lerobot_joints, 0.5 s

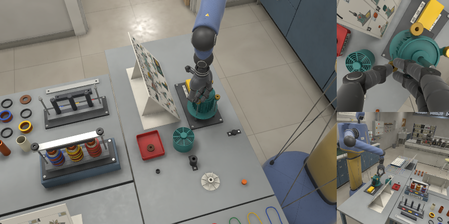R joints 96 48 -118 111 -67 -4 -55, 676 -299 200, -1 0 -100, -89 -45 1, 0, tips 0 -11 176, 15 9 178, -15 10 178. Torso joints 902. Base. Camera 1033 484 1357, -15 -54 -83, -96 27 0
{"j1.pos": 96.2, "j2.pos": 47.8, "j3.pos": -117.9, "j4.pos": 111.1, "j5.pos": -66.9, "j6.pos": -4.1, "j7.pos": -55.4, "grip.pos": 0, "thumb_x.pos": 0.0, "thumb_y.pos": -11.2, "thumb_z.pos": 175.9, "index_x.pos": 15.2, "index_y.pos": 9.4, "index_z.pos": 177.8, "middle_x.pos": -15.2, "middle_y.pos": 10.4, "middle_z.pos": 178.3, "t1.pos": 901.7, "forward.pos": 0.0, "left.pos": 0.0, "turn_left.pos": 0.0}

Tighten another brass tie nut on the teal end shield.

{"j1.pos": 92.5, "j2.pos": 49.0, "j3.pos": -112.4, "j4.pos": 110.7, "j5.pos": -70.5, "j6.pos": -5.4, "j7.pos": -2.1, "grip.pos": 0, "thumb_x.pos": 0.0, "thumb_y.pos": 0.3, "thumb_z.pos": 170.5, "index_x.pos": 15.2, "index_y.pos": 0.4, "index_z.pos": 173.9, "middle_x.pos": -15.2, "middle_y.pos": -0.2, "middle_z.pos": 173.6, "t1.pos": 899.1, "forward.pos": 0.0, "left.pos": 0.0, "turn_left.pos": 0.0}
